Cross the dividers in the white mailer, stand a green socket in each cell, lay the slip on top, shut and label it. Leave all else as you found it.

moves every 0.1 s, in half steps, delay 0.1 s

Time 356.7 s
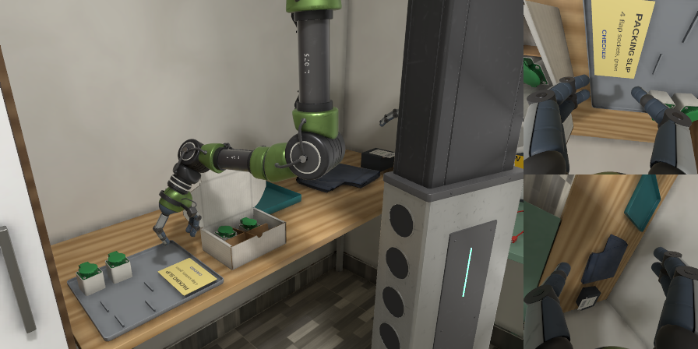C520 R616590587441574531423436506118t500432646i512567647m488567647e621561488 L433632485493599515424504435059t500538645i512462646m488463646e525562447

L354502480497502505500
L356502488
L359502494
L371500499498502504500
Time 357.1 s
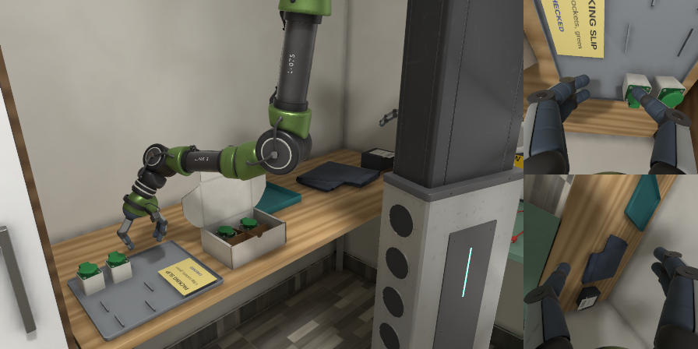C520 R616590587441574531423436506118t500432646i512567647m488567647e621561488 L410633483491599514423502436059t500538645i512462646m488463646e507560455

L395500502
L423498501
L455498500500500503500
L479498500
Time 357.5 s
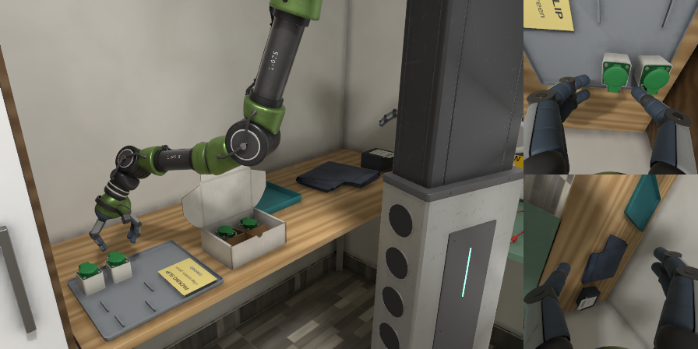C520 R616590587441574531423436506118t500432646i512567647m488567647e621561488 L395634483490599513423501436059t500538645i512462646m488463646e493557459

L492498499
hold
hold
L501498499
hold
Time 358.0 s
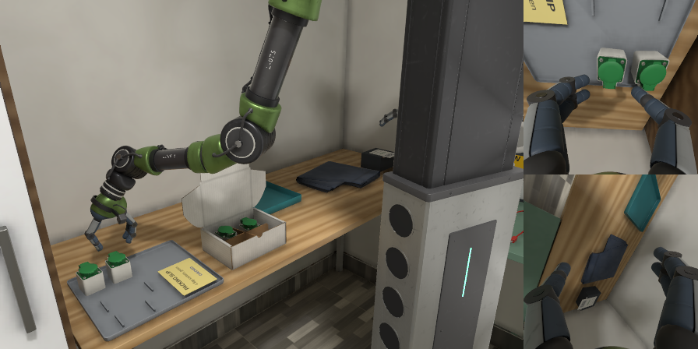C520 R616590587441574532423436506118t500432646i512567647m488567647e621561488 L394634483489599513423500436059t500538645i512462646m488463646e492556459

hold
hold
hold
L504498499
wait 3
L503518500
L503536500
L503552500
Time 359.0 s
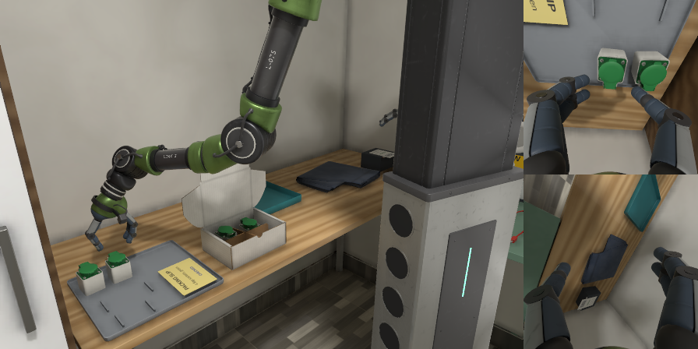C520 R616590587441574532423436506118t500432646i512567647m488567647e621561488 L394635483490599513423500436059t500538645i512462646m488463646e492556459

L500556500
L501556499500502500500
L501552499
L501542499
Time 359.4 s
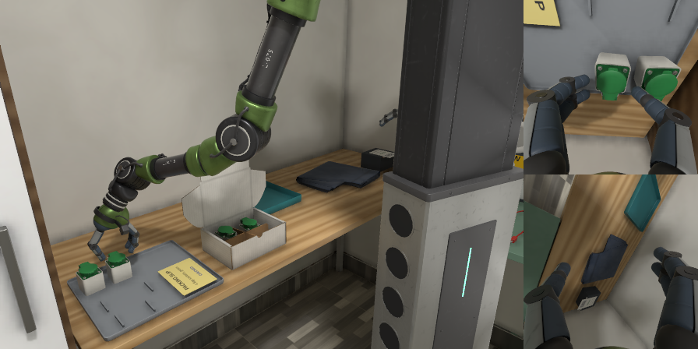C520 R616590587441574531423436506118t500432646i512567647m488567647e621561488 L394644483490599513423500436059t500538645i512462646m488463646e488555461

L504532499t500496500i500504500m500504500
L501520499t500489500i500512500m500511500
Lt500494500i500505500m500505500
L501504499t500486497i500510498m500510498
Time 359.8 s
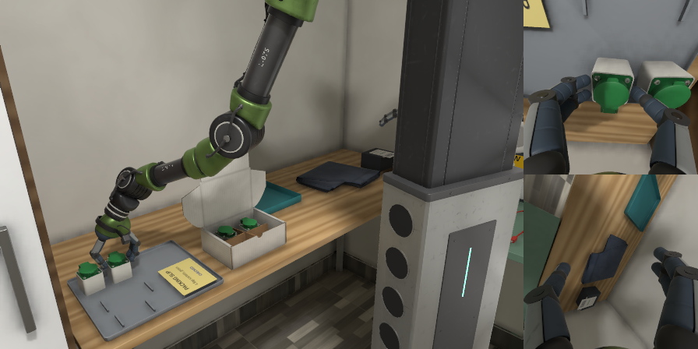C520 R616590587441574532423436506118t500432646i512567647m488567647e621561488 L394649483490599513422500437051t500535645i512466647m488466646e486553461

Lt500477493i500517496m500517496
Lt500475492i500519495m500519495
Lt500474492i500521495m500521495
hold
L504502499
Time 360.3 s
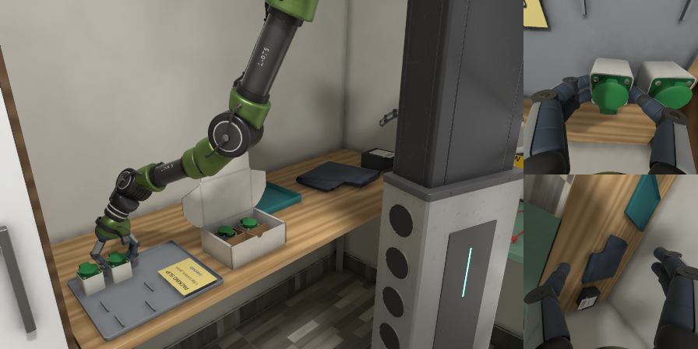C520 R616590587441574531423436506118t500432646i512567647m488567647e621561488 L394649483490599513422500437049t500533644i512467646m488467646e485553461

L504492499
L504476499
L503448497
L501416499
L509396498
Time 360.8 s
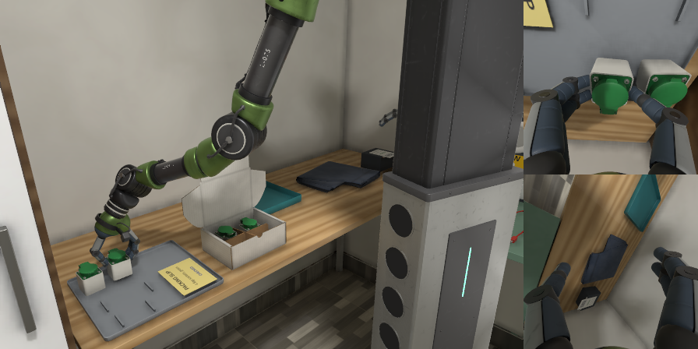C520 R616590587441574532423436506118t500432646i512567647m488567647e621561488 L394643483490599513423500437049t500533644i512467646m488467646e489555460

L521392497
L547404499
L581424498500498500500
L612442497
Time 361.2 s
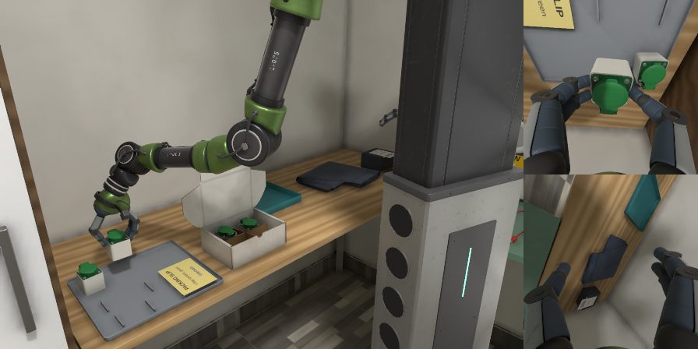C520 R616590587441574532423436506118t500432646i512567647m488567647e621561488 L400628483489599513423500437049t500533644i512467646m488467646e499558457

L633454500
L642460503500498500500
L645466507
L645472516
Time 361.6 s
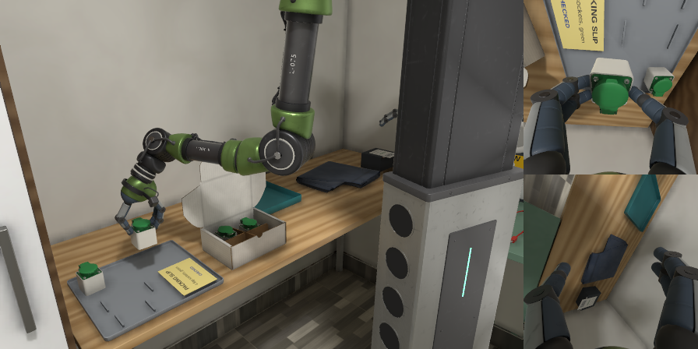C520 R616590587441574532423436506118t500432646i512567647m488567647e621561488 L421621484489599513424500436049t500533644i512467646m488467646e518562450

L644480524501498499500
L642488534
L639496545501498499500
L635504556
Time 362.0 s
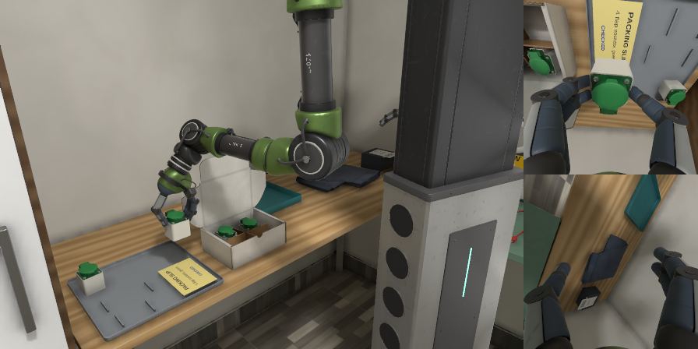C520 R616590587441574531423436506118t500432646i512567647m488567647e621561488 L443619489489599513424500435049t500533644i512467646m488467646e532561441

L631512566501498499500
L625518571
L617524575500498497500
L602524570
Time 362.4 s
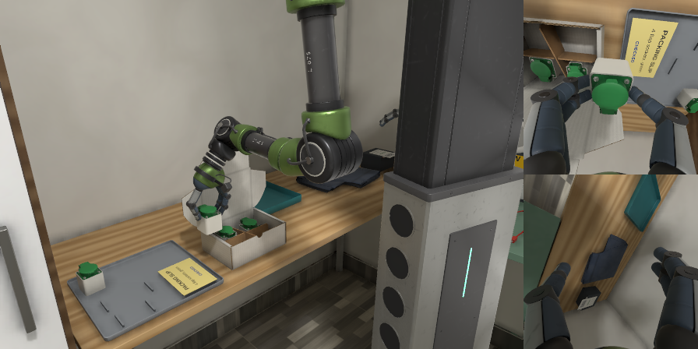C520 R616590587441574532423436506118t500432646i512567647m488567647e621561488 L463621500488598513425500434049t500533644i512467646m488467646e532560434

L581522559500498497500
L557516543
L534510526
hold
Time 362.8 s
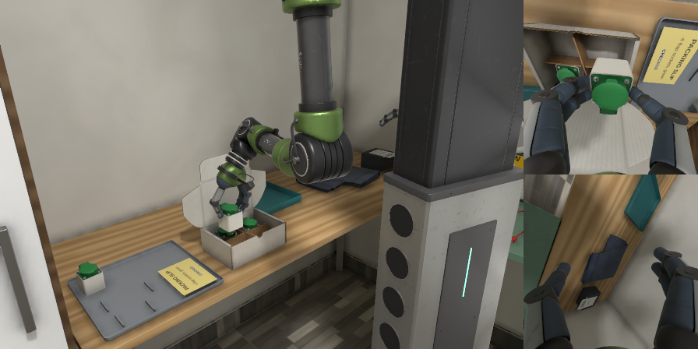C520 R616590587441574531423436506118t500432646i512567647m488567647e621561488 L474624508489599512425500433049t500533644i512467646m488467646e528560434

hold
L503500500
hold
hold
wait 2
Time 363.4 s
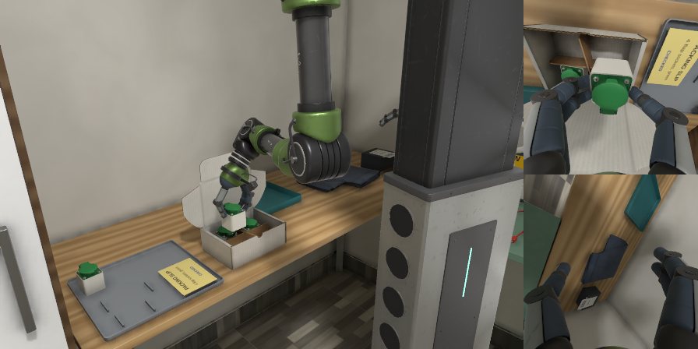C520 R616590587441574531423436506118t500432646i512567647m488567647e621561488 L475624509490599513425501433049t500533644i512467646m488467646e528560434

hold
L499498499
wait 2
L509510484499500501500
L519520473
L523532469497498500500
L518536476
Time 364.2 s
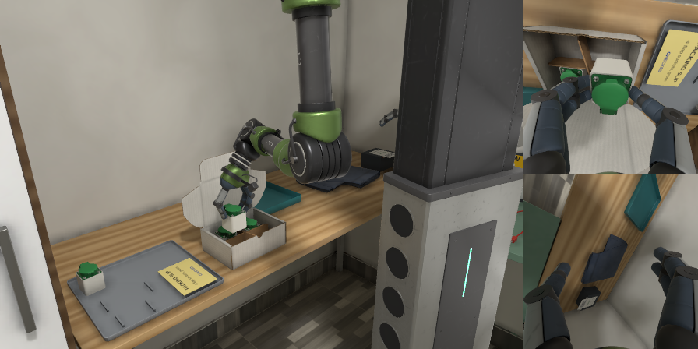C520 R616590587441574531423436506118t500432646i512567647m488567647e621561488 L476626507489599512425500433049t500533644i512467646m488467646e529560432

L511538488
L503536495
L501528499
L501518499
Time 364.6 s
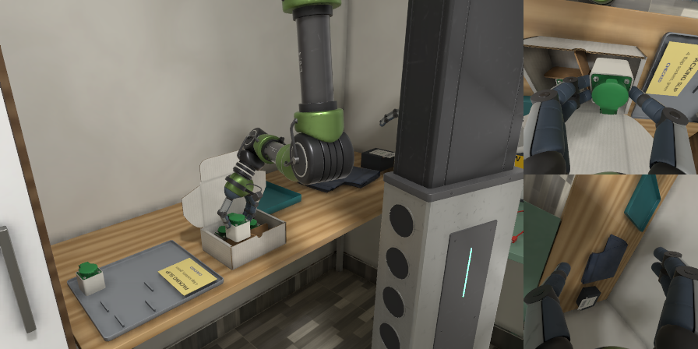C520 R616590587441574532423436506118t500432646i512567647m488567647e621561488 L478632505489599511426500433049t500533644i512467646m488467646e529560432

hold
hold
L500500497
hold
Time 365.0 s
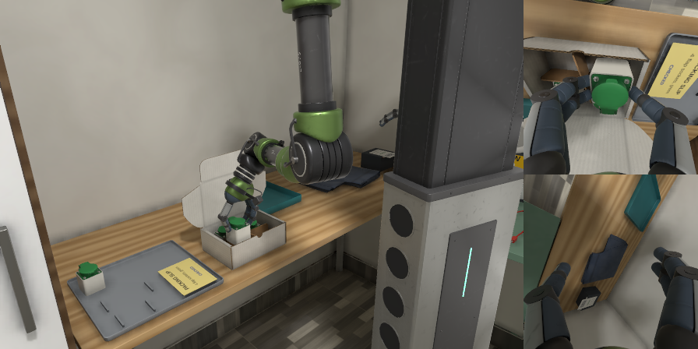C520 R616590587441574531423436506118t500432646i512567647m488567647e621561488 L478634505489599511426500433049t500533644i512467646m488467646e529560432

hold
L502500496
L506502495
L509504492
L510506491501502499500
L509510492
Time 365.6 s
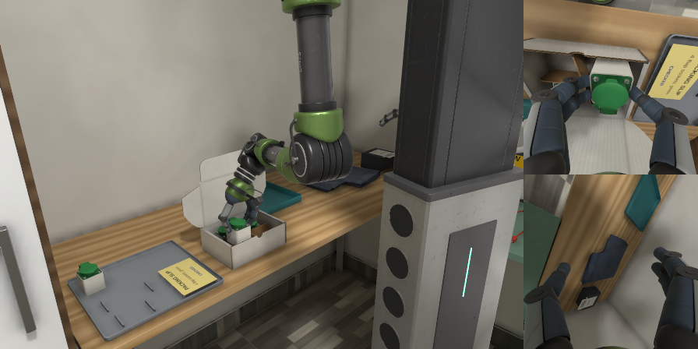C520 R616590587441574531423436506118t500432646i512567647m488567647e621561488 L479634504489599511426500433049t500533644i512467646m488467646e529560431

L506512495
L503514495
L502514496
L501514499499500501500
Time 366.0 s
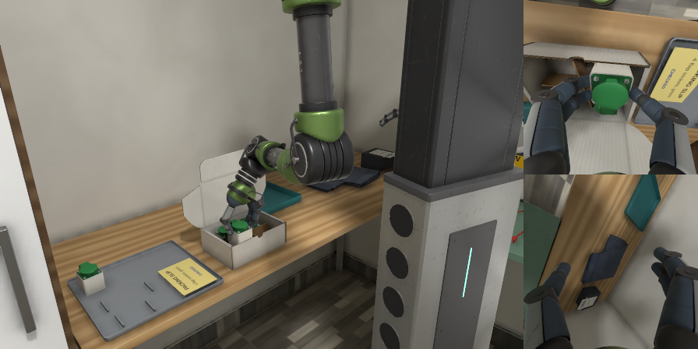C520 R616590587441574531423436506118t500432646i512567647m488567647e621561488 L480637503490599512425500433049t500533644i512467646m488467646e529560431

L501514499496500504500
L501514501493500507500
L500514503492500509500
L500514503491500511500
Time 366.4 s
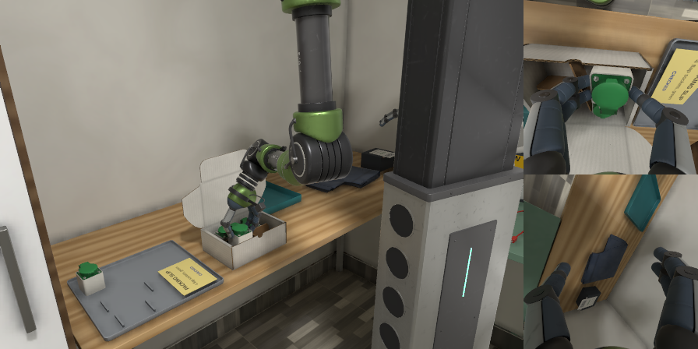C520 R616590587441574531423436506118t500432646i512567647m488567647e621561488 L480639504488599509426497433049t500533644i512467646m488467646e528560433

L500514503489500512500
L500516503489500512500
L499498499501500499500
hold
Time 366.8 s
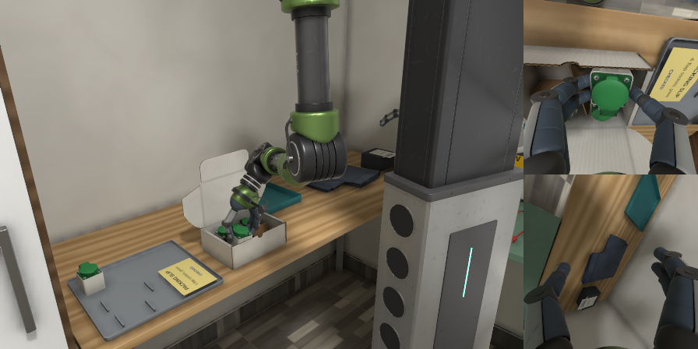C520 R616590587441574532423436506118t500432646i512567647m488567647e621561488 L480641504481598505426489434049t500533644i512467647m488467646e526561435

hold
hold
hold
hold
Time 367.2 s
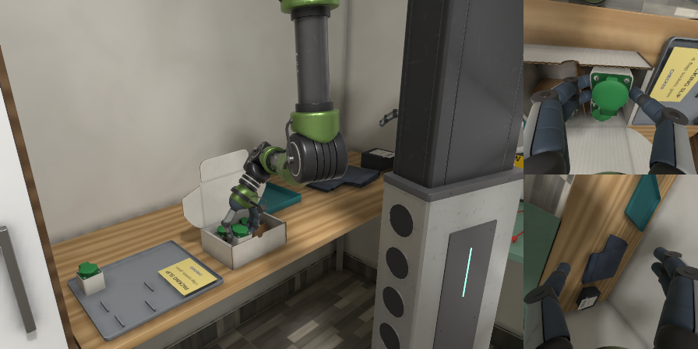C520 R616590587441574531423436506118t500432646i512567647m488567647e621561488 L480640504484599507426493433049t500533644i512467647m488467646e527560433

L501492499500500497500
L499486499
L497480500503500495500
L496476501505500493500
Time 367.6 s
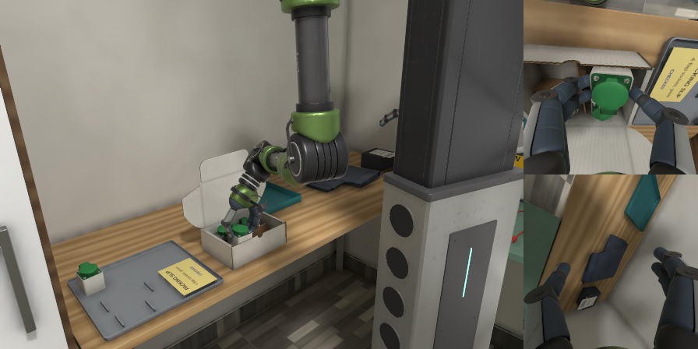C520 R616590587441574531423436506118t500432646i512567647m488567647e621561488 L480639504486599507426494433049t500533644i512467647m488467646e527560433

L494474502507500493500
L494476502507500493500
L496480501
hold
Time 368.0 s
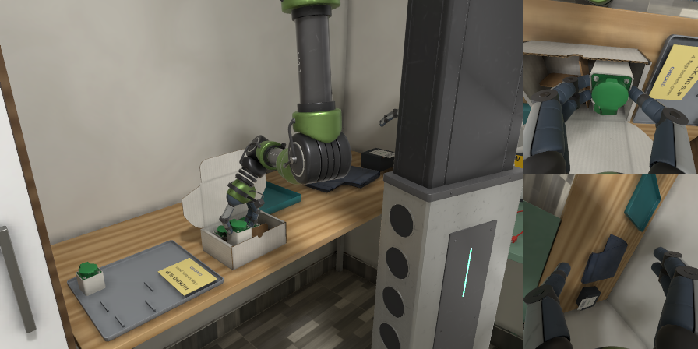C520 R616590587441574531423436506118t500432646i512567647m488567647e621561488 L479635505489599511425499433049t500533644i512467647m488467646e528560432

L499492499501500499500
hold
hold
hold
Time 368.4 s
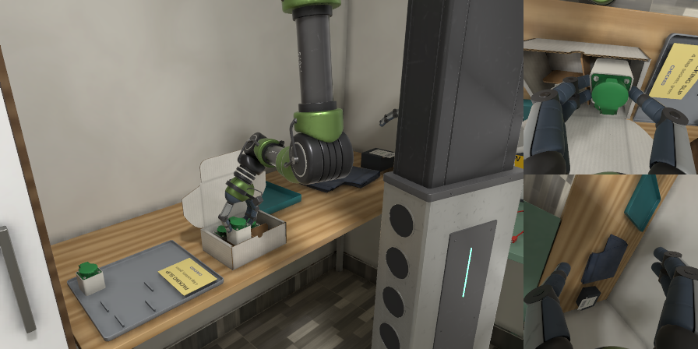C520 R616590587441574531423436506118t500432646i512567647m488567647e621561488 L479634505490599512425500433049t500533644i512467647m488467646e529560432

L503500497500498500500
L506502495499498499500
L507504493499498496500
L506508492499498496500
L506512492
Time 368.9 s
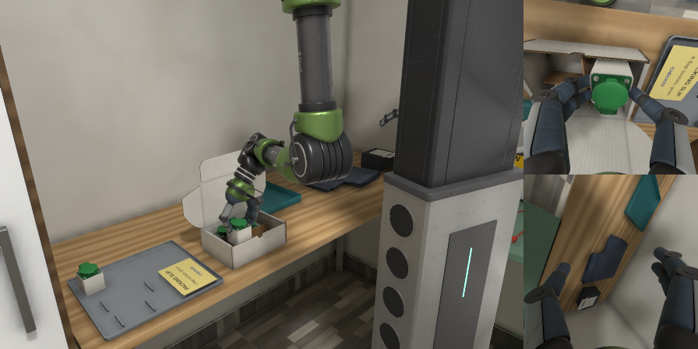C520 R616590587441574531423436506118t500432646i512567647m488567647e621561488 L479634504491599511426501433049t500533644i512467647m488467646e529560432

L503514495
L503514497
L501514499499500501500
L501514499496500504500
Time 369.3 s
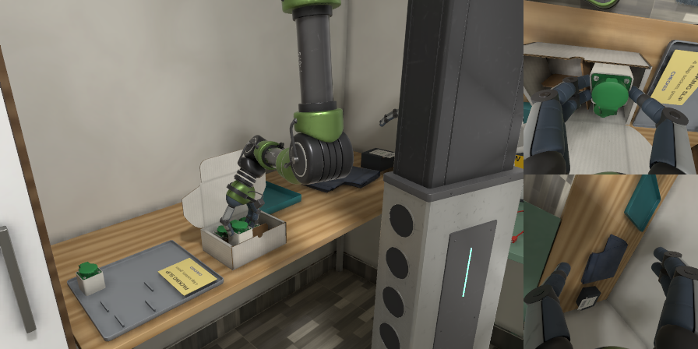C520 R616590587441574531423436506118t500432646i512567647m488567647e621561488 L480637504492599511426501432049t500533644i512467647m488467646e529560432

L500514500495500507500
L501514501492500509500t500475493i500522494
L501514501491500511500
L500514503489500512500
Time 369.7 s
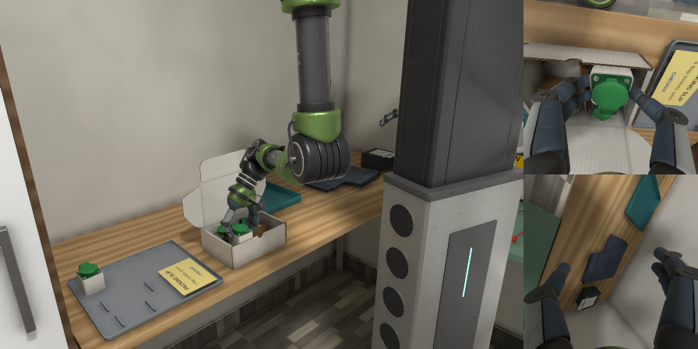C520 R616590587441574531423436506118t500432646i512567647m488567647e621561488 L480639504488599507427497432049t500533644i512467646m488467646e527560434

L500514503489500512500
L500514503489500512500
L500514503491500511500
L498512504492500509500
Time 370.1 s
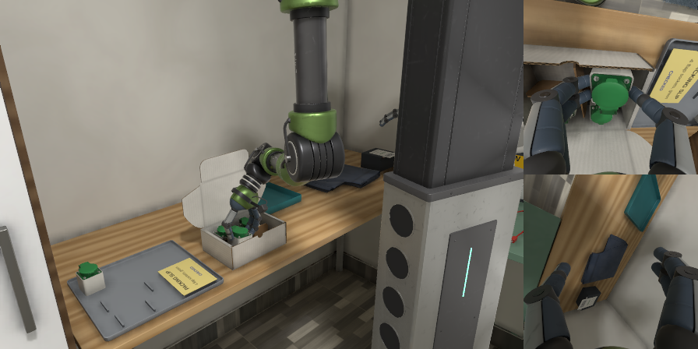C520 R616590587441574531423436506118t500432646i512567647m488567647e621561488 L480642504482598501427488433049t500533644i512467646m488467646e525561438

L497512503
L497512503
L497514503500500500500
L497514503503500497500
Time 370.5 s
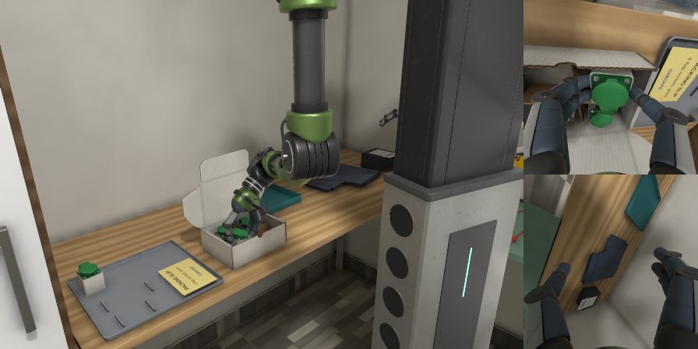C520 R616590587441574531423436506118t500432646i512567647m488567647e621561488 L479644505479598499427483433049t500533644i512467646m488467646e524561440

L499514501505500493500
L500512500511500488500
L500514500514500485500
L501514499517498483500
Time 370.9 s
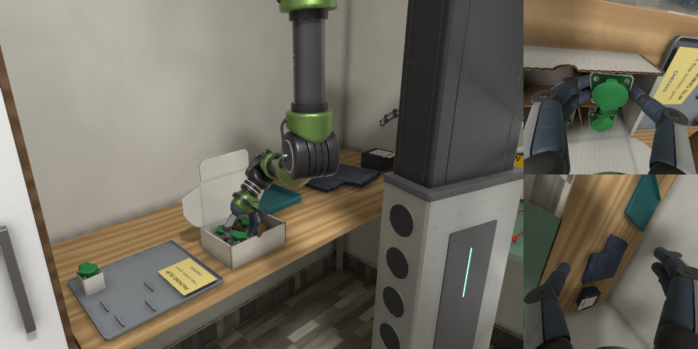C520 R616590587441574531423436506118t500432646i512567647m488567647e621561488 L479646506483598502427488433049t500533644i512467646m488467646e525561440

L501514499517500483500
L501512499
L501512499507500493500
L501510499
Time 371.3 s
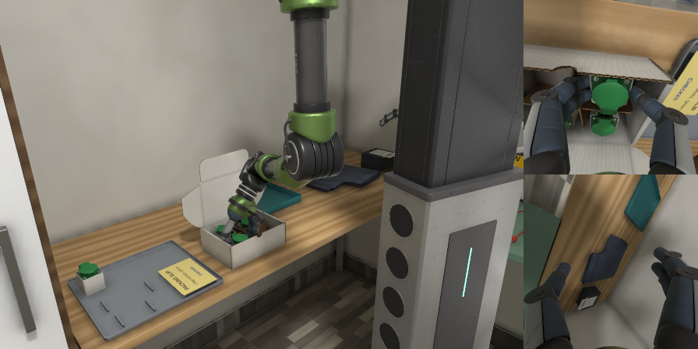C520 R616590587441574531423436506118t500432646i512567647m488567647e621561488 L479649506491599510427500432049t500533644i512467646m488467646e526561438

hold
L500506497501500499500
L499500499500500500500
hold
hold
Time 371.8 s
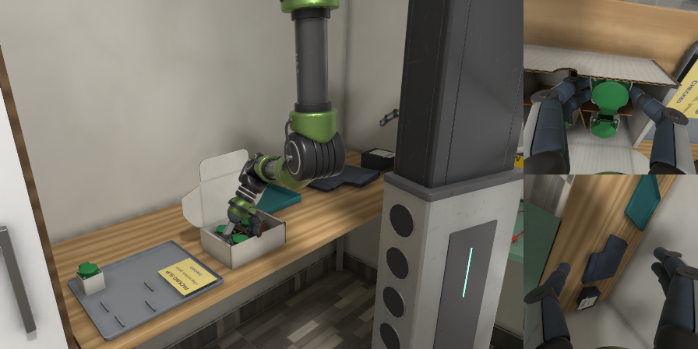C520 R616590587441574532423436506118t500432646i512567647m488567647e621561488 L479649506491599510427500432049t500533644i512467646m488467646e526561438

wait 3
Lt500478494i500520495m500519496
L500500497501500499500t500490498i500509498m500509498
Lt500501500i500499500m500499500
Lt500502500i500498500m500498500
Li500499500
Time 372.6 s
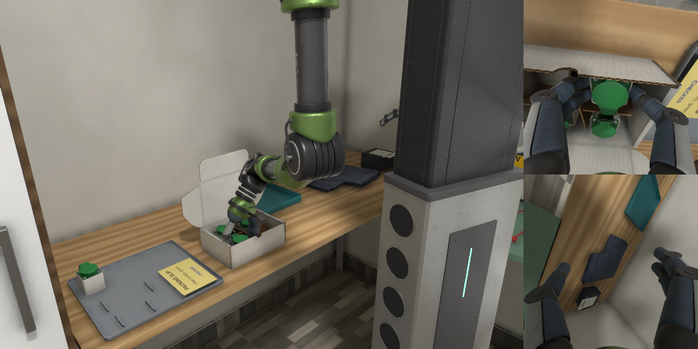C520 R616590587441574531423436506118t500432646i512567647m488567647e621561488 L479649506492599510427501432052t500534645i512465646m488465646e526561438

L499482499
L499456499
L499424499
L500398497t500502500i500499500m500499500
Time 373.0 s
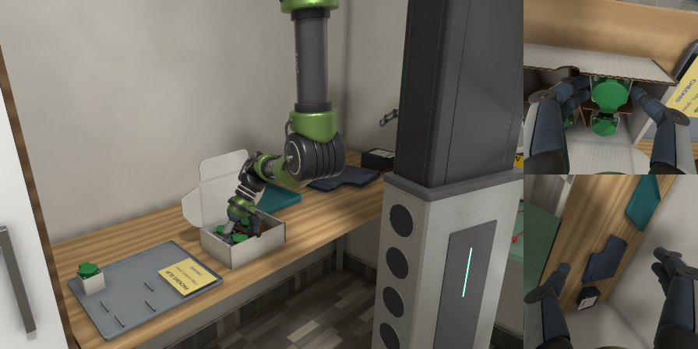C520 R616590587441574531423436506118t500432646i512567647m488567647e621561488 L479646506492599510427501432054t500535645i512464646m488464646e527561436

L500394497t500503500i500498500m500498500
L502404496
L501430499t500502501i500498500
Lt500502501
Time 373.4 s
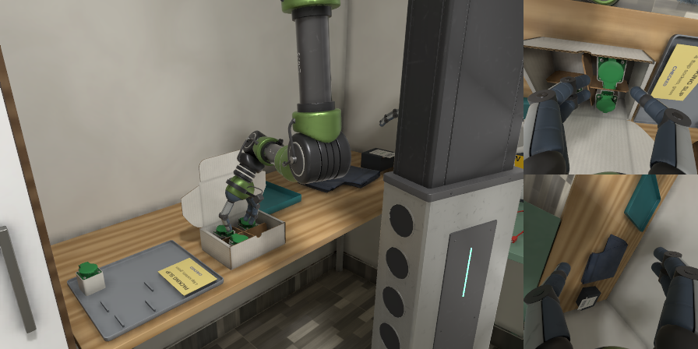C520 R616590587441574531423436506118t500432646i512567647m488567647e621561488 L479630506492599511427501432058t500538645i512463646m488463646e528560433

hold
hold
hold
hold
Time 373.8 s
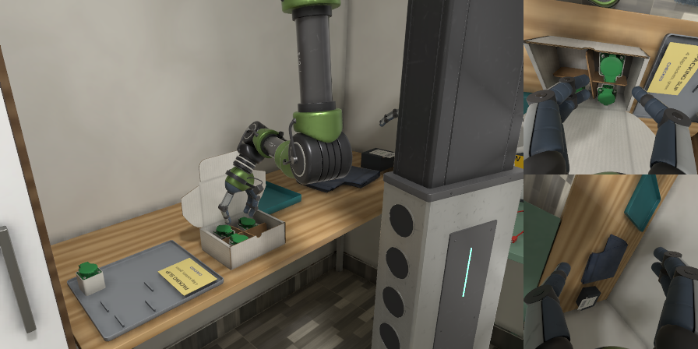C520 R616590587441574531423436506118t500432646i512567647m488567647e621561488 L479627506492599511427501432060t500539645i512462646m488463646e528560433

L500498497 B499505506
B498517521
B495532539
B492545554
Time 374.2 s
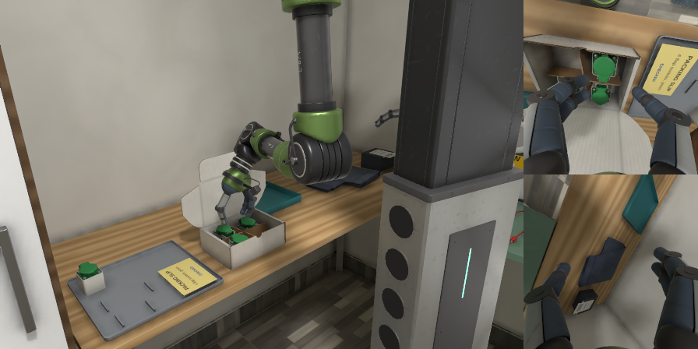C520 R605591586439574528423436502118t500432646i512567647m488567647e614561487 L473626498490599510431500428060t500539645i512462646m488463646e524560426

B490553564
B490555566
B491550562
B493540550
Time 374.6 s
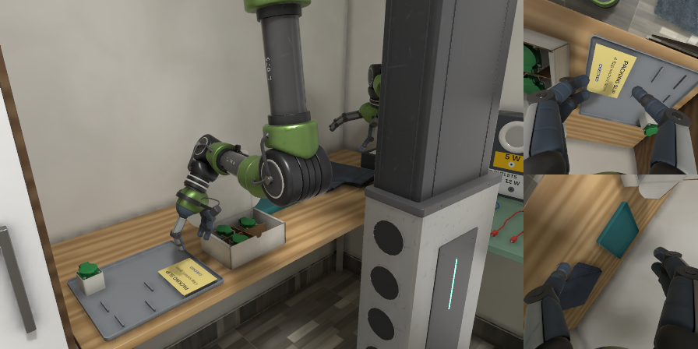C520 R560590573436575517424437487118t500432646i512567647m488567647e590561479 L446627463490599509445502417060t500539645i512462646m488463646e513560403

B496526534
B498511515
hold
hold
